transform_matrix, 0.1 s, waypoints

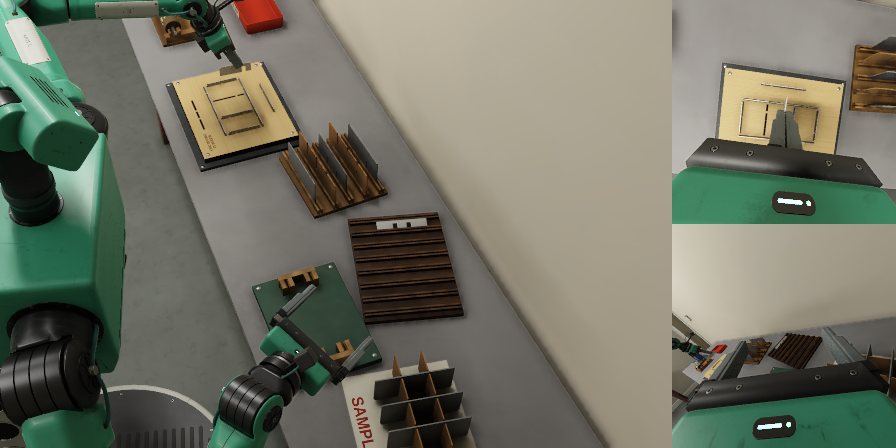R 491 -153 291, 68 72 -10, 66 -67 -33, 110. L 366 696 152, 41 9 -91, 21 -98 0, 0. Base. Camera 380 -934 1399, 9 66 -75, 99 -13 1
right matrix: 0.302 0.664 0.684 0.491 -0.157 -0.673 0.723 -0.153 0.940 -0.326 -0.099 0.291; gripper: 0.110
left matrix: 0.889 0.207 0.407 0.366 0.188 -0.978 0.087 0.696 0.417 -0.001 -0.909 0.152; gripper: 0.000
base: 0.000 0.000 0.000

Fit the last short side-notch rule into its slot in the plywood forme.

right matrix: 0.301 0.664 0.684 0.491 -0.158 -0.673 0.723 -0.154 0.940 -0.326 -0.098 0.290
left matrix: 0.894 0.181 0.409 0.343 0.165 -0.983 0.075 0.725 0.416 0.000 -0.909 0.101
base: 0.000 0.001 0.000
